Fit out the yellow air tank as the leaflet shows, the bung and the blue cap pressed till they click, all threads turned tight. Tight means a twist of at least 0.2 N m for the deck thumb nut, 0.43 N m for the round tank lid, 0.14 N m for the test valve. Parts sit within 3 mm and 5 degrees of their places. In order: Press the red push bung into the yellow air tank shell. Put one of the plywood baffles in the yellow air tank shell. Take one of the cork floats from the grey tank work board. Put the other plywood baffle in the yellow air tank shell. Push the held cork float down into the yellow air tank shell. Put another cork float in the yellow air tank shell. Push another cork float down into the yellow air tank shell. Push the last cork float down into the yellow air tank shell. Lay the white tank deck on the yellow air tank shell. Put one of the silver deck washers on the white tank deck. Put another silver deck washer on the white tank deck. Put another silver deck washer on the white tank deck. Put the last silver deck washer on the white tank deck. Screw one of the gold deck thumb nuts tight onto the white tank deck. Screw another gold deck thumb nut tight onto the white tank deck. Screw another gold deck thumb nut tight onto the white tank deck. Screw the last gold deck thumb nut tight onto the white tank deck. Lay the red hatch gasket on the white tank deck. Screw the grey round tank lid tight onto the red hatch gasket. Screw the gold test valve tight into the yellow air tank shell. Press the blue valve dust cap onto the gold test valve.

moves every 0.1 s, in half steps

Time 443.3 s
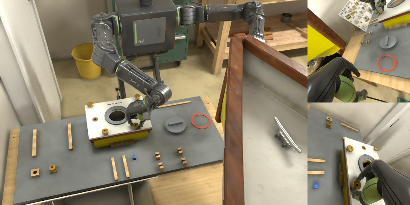C544 R483738461500600500405500530012t516528624i515563626m507545563r490543556l478541551e451674501 L593724500500600500555500584022t515479624i515427625m507457574r490460566l479461560e624675593

R496498501500408500500t499496500i500504500
R496498501500396500500t499494500i500506500m500500502r500499502l500499501
R496498501500392500500t499496500i500505500m500499505r500497503e435462509
R496496501498392501500t499499500m500500506r500497504l501498505
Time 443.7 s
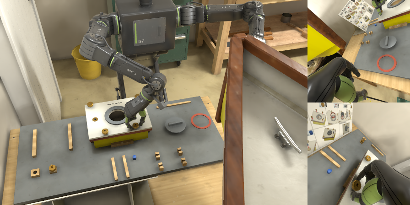C544 R482738461500600500410500457020t515522625i515570626m507545565r490541558l478541552e439666502 L593724500500600500555500584022t515479624i515427625m507457574r490460566l479461560e624675593

R496498501500392500500m499500506r500499506l501499504
R497498500500390500500t500501500m499500505e412486517
R497498500500390500500m500500502r500501503l500500502
R498498501499392498500i500499500m500500502r500500502e408504525
